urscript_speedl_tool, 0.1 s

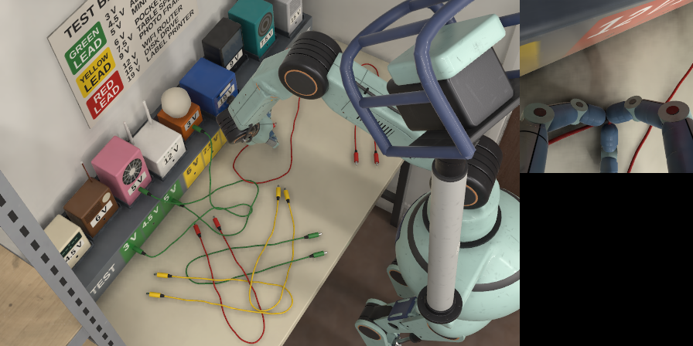R -91 1535 1106, 24 82 52, 96 -27 -2, 8, tips 0 -10 132, 11 3 132, -11 10 133. Base. Camera 1541, -6 84 53, 100 7 0

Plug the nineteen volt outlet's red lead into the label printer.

speedl(in_tool([0.028, 0.015, -0.045, 0.00, 0.00, 0.00]), a=5)
rq_move(255)
set_thumb([0.000, 0.000, 0.000])
set_index([0.000, 0.000, 0.000])
set_middle([0.000, 0.000, 0.000])
set_base([0.000, 0.000, 0.00])
